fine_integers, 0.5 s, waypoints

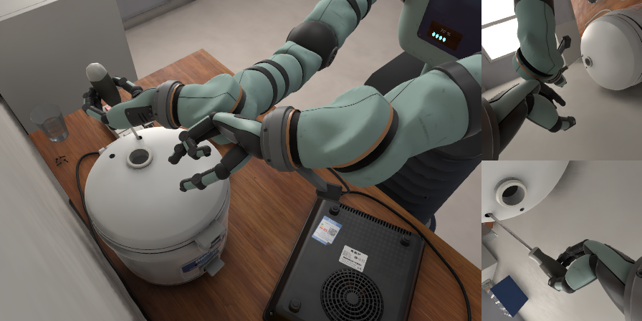R 716 -266 390, -4 -100 -6, 99 -3 -17, 23, tips 12 20 104, 19 56 105, 6 56 105. L 724 -45 427, 85 -25 -47, 28 96 0, 15, tips 13 -20 104, 13 -59 105, 5 -37 62. Camera 834 185 778, -39 -45 -80, -76 65 1
71567,-26648,38983,12022,13659,-13276,2330,1191,2004,10421,1938,5614,10507,551,5575,10512,72356,-4509,42699,2928,20417,-1778,1536,1285,-1991,10438,1259,-5895,10504,505,-3678,6249

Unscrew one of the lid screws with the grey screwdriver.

70607,-26712,38863,11246,14060,-12014,847,1690,3605,10021,1938,5014,10407,506,4819,10239,72368,-4546,42687,2939,20422,-1769,1511,1296,-1987,10440,1242,-5918,10505,499,-3675,6276
